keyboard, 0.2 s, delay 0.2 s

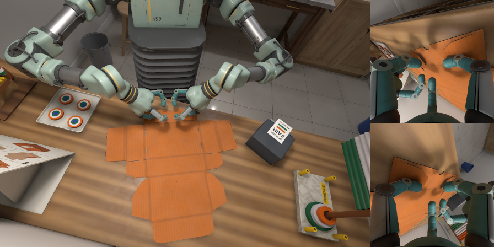R -26 598 375, 63 77 9, 77 -63 11, 46, tips 0 -30 133, 27 15 133, -27 15 133. L 33 596 382, -62 78 -9, 77 62 11, 47, tips 0 32 134, 27 -16 133, -27 -16 133. Base. Camera 633, 9 87 49, 99 -11 0

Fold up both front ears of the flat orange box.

R> a10 r14 s8 k1 j7 z2 L> d12 r15 s5 i1 l7
